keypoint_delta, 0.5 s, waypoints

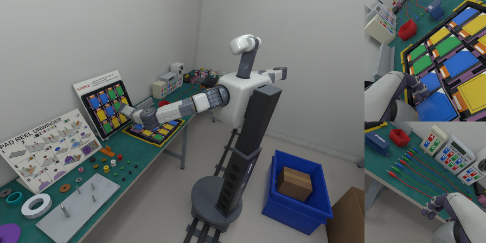R 410 684 1508, 0 100 0, -86 0 51, 64, tips 15 7 125, 24 86 126, 7 86 125, -10 40 66, -21 39 60. L -302 806 1121, -1 100 2, -37 1 -93, 54, tips 15 -8 125, 23 -77 125, 6 -77 125, -10 -42 56, -22 -42 51. Base. Camera 854, 4 55 83, 100 -6 0

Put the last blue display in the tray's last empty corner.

R500500499504500499496499503t500499500i500500500m500500500r500500499l500500500 L495512513499499516497500484t500491500i500505499m500503499r500500500l500500500 B500500500
